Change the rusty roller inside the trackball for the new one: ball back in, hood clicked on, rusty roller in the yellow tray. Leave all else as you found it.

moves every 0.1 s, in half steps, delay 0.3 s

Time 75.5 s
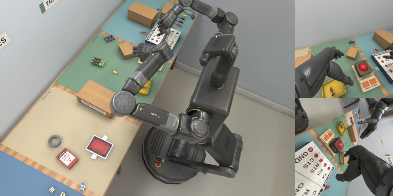C559 R547725508453586517466500406047t515504624i514589626m506544574r490540566l479540559e647703515 L523712450518587546593500464094t515508624i521399625m504399625r487398622l472399604e496685352

hold
hold
hold
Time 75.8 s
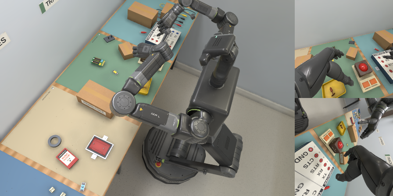C559 R547725508453586517466500406047t515504624i514589626m506544574r490540566l479540559e647703515 L523712450518587546593500464094t515508624i521399625m504399625r487398622l472399604e496685352

done
